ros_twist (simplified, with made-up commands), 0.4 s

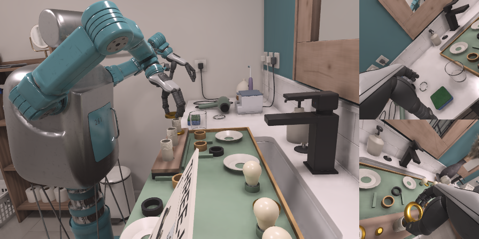R 436 -63 169, 1 1 -100, 70 -71 0, 51, tips 15 12 124, 24 79 125, 6 79 125. L 428 333 227, 0 0 -100, -100 0 0, 96, tips 15 12 123, 21 -106 124, 4 -106 125. Base. Camera 567 -836 368, -14 95 -28, 99 11 -9

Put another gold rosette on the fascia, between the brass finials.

right_twist: {linear: {x: -0.023, y: 0.001, z: -0.073}, angular: {x: 0.00, y: 0.00, z: -0.01}}
right_gripper: {position: 0.037}
right_thumb: {thumb_x: -0.002, thumb_y: 0.001, thumb_z: -0.001}
right_index: {index_x: 0.000, index_y: 0.000, index_z: 0.000}
right_middle: {middle_x: 0.000, middle_y: 0.000, middle_z: 0.000}
left_twist: {linear: {x: 0.000, y: 0.000, z: 0.000}, angular: {x: 0.00, y: 0.00, z: 0.00}}
left_gripper: {position: 0.096}
left_thumb: {thumb_x: 0.000, thumb_y: 0.000, thumb_z: 0.000}
left_index: {index_x: 0.000, index_y: 0.000, index_z: 0.000}
left_middle: {middle_x: 0.000, middle_y: 0.000, middle_z: 0.000}
cmd_vel: {linear: {x: 0.000, y: 0.000}, angular: {z: 0.000}}
